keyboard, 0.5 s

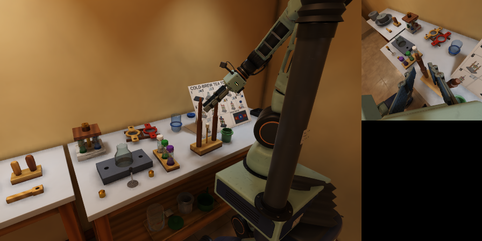R 120 296 843, -69 72 3, 4 0 100, 42. Base. Camera 1278, 0 40 92, 100 1 0

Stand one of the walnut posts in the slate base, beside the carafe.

> a30 f37 w1
